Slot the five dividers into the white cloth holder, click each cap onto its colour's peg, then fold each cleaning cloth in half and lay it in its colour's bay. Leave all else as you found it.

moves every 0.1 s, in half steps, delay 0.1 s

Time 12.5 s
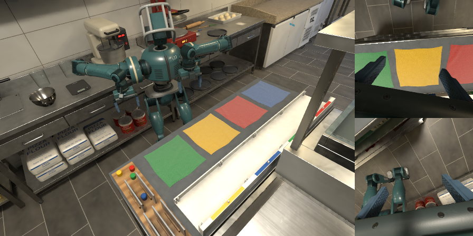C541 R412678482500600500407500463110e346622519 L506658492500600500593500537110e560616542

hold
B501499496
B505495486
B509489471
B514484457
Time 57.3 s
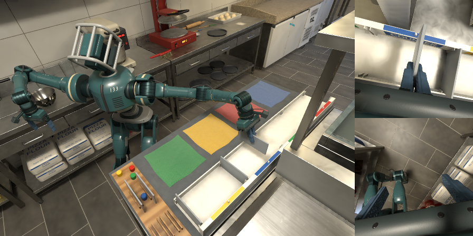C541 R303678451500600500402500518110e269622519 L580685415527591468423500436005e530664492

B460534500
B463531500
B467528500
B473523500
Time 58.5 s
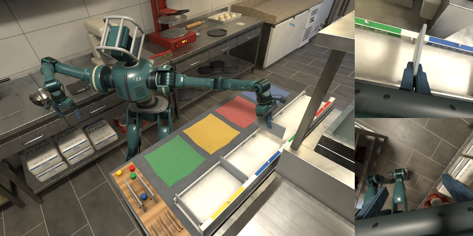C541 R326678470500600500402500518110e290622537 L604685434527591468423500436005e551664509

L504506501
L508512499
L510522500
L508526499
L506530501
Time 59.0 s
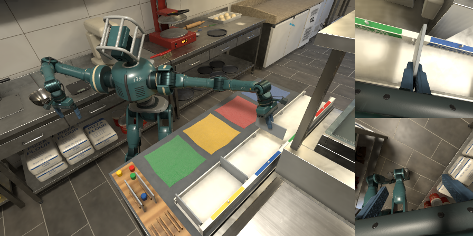C541 R326678470500600500402500518110e290622537 L605689434527591468423500436005e551664510

L504530501498500500500
L502526500
L500518500
L498510500
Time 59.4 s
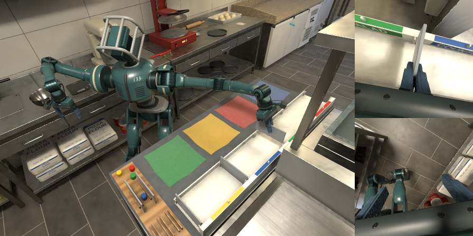C541 R327678470500600500402500518110e290622537 L606694434527591467423500436005e551665512

hold
hold
hold
L502500500
L502502498
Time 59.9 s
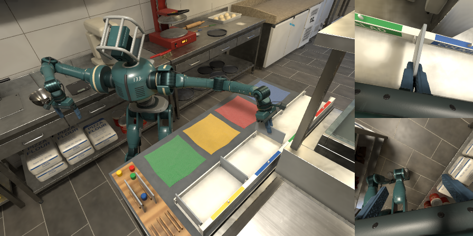C541 R326678470500600500402500518110e290622537 L606695434527591467423500436005e551665512

L502506498
L502508498
L502510500
L500512500
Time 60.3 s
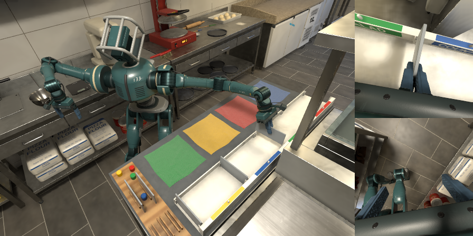C541 R326678470500600500402500518110e290622537 L606697433527591467423500436005e551665512

L500512500
L500510500e498508500
L500510500e498510500
L500512500
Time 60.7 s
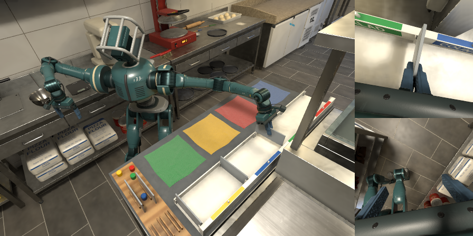C541 R326678470500600500402500518110e290622537 L606699433527591467423500436005e551667512

L500512500
L500510500
L500510502
L500512500
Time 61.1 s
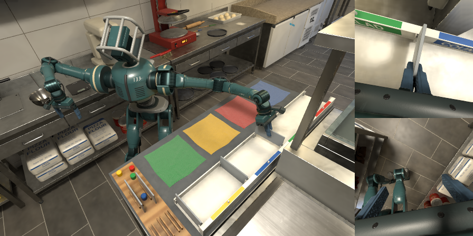C541 R326678470500600500402500518110e290622537 L606702433527591467423500436005e551667512

L500512500
L500510500
L500514500
L502518500
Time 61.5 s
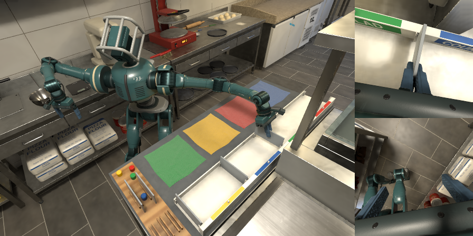C541 R326678470500600500402500518110e290622537 L606703433526591468423500436005e551667512

L502500500500500500500
hold
hold
hold
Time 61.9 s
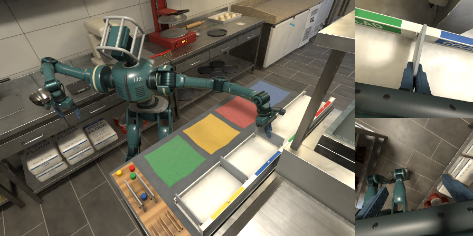C541 R327678470500600500402500518110e290622537 L606703433526591468423500436005e551667512

hold
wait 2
L498496500498500498500
L500494498
hold
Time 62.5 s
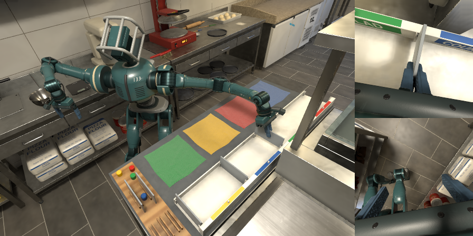C541 R326678470500600500402500518110e290622537 L606703433527590467423500436005e551667513

L502500498
L500506498
L500508498
L500510500
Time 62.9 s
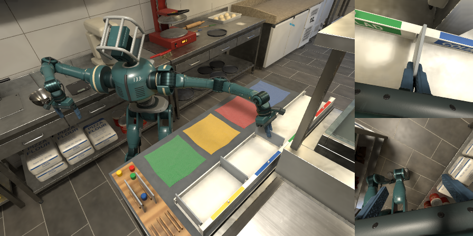C541 R326678470500600500402500518110e290622537 L607703433527590467423500436005e551667512

L500510500
L500512502
L500512500
L500512500
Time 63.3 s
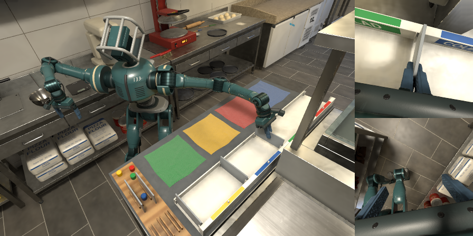C541 R326678470500600500402500518110e290622537 L607705433527590467423500436005e551667513

L500512500
L500512500
L500510500
L500510500
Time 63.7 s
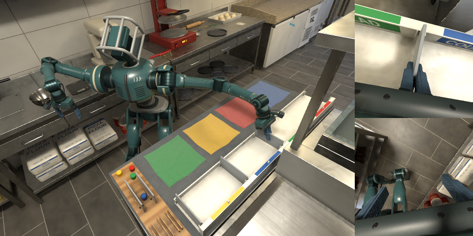C541 R326678470500600500402500518110e290622537 L607708433527590467423500436005e551667513

L500512500
L500512500
L500510500
hold
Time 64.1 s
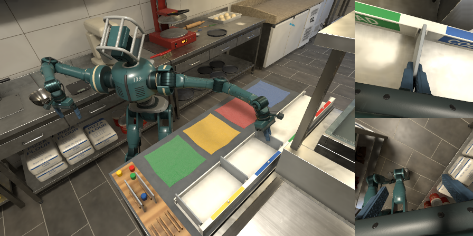C541 R326678470500600500402500518110e290622537 L607710433527590467423500436005e551667513

hold
L500504500500500500525
hold
L500502500
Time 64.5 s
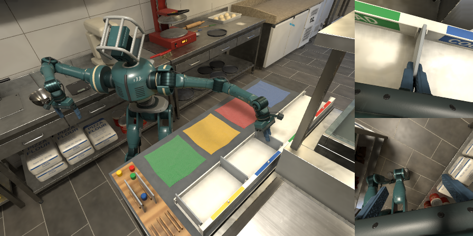C541 R326678470500600500402500518110e290622537 L607711433527591468423500436012e551667513

L500498500
hold
hold
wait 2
L500480500e498504498
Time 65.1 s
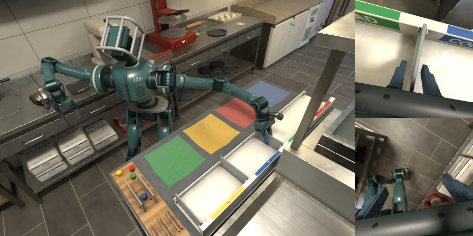C541 R326678470500600500402500518110e290622537 L607711433527590467423500436030e551667513

L498456502
L495432503
L491422503
L476432496
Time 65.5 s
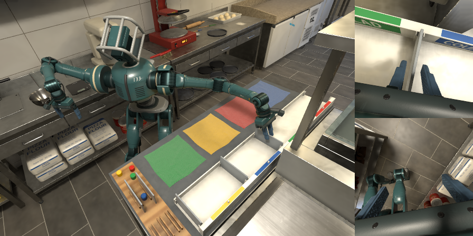C541 R326678470500600500402500518110e290622537 L606701433527590467423500436030e551666513

L455452490e500500498
L436476482e497510504
L421490478e499506506
L413498474e499504504
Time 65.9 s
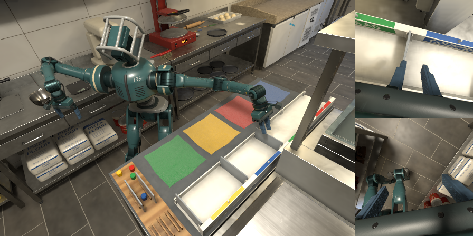C541 R326678470500600500402500518110e290622537 L596692431528590467423500436030e551666513

L411500474e500502500
L413500474e501496494
L413500474e502492490
L413498474e502490488
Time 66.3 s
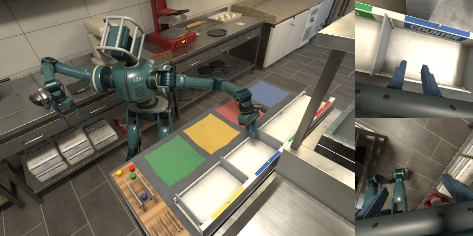C541 R326678470500600500402500518110e290622537 L578692425528590467423501436030e551666513

L411498474e502488478
L411498474
L413498474
L413500474
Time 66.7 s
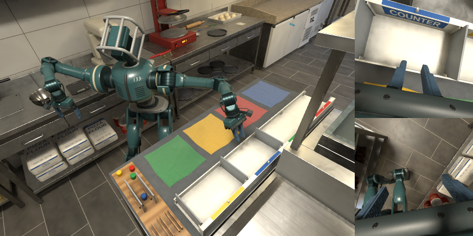C541 R326678470500600500402500518110e290622537 L559691419528590467423501436030e551662508

L413498474
L411498474
L413498474
L413498474
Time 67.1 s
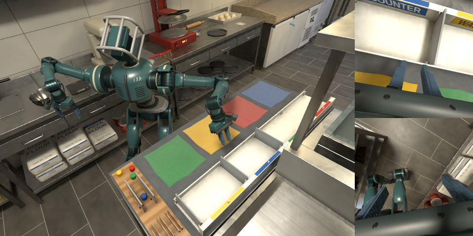C541 R326678470500600500402500518110e290622537 L541691414528590467423501436030e551655499

L413498474
L414500472
L416502469
L417502465e472448432
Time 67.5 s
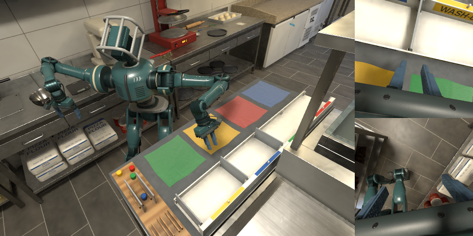C541 R326678470500600500402500518110e290622537 L523690408528590467423501436030e548647486

L417502463e464446429
L418502461e460452430
L418506461
L418504461
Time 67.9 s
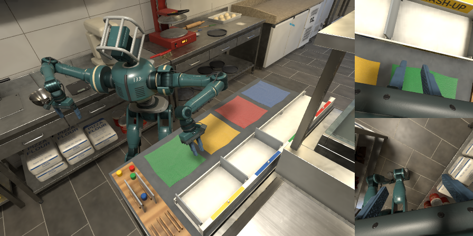C541 R326678470500600500402500518110e290622537 L506691400528590467423501436030e540637471

L418504461
L418506461
L418504461
L418504461
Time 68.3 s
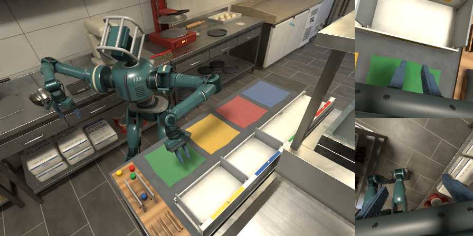C541 R326678470500600500402500518110e290622537 L489692391528590467423501436030e527632457

L418504461
L418504461500502502500e426488450
L418504461
L418504461
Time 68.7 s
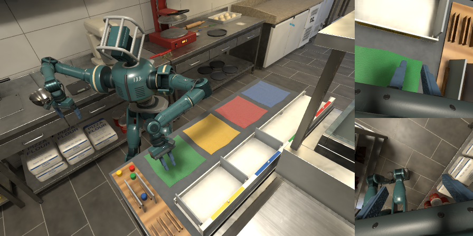C541 R326678470500600500402500518110e290622537 L472693383527590467423500436030e512630446

L418506461
L418504461
L420504461
L433504468
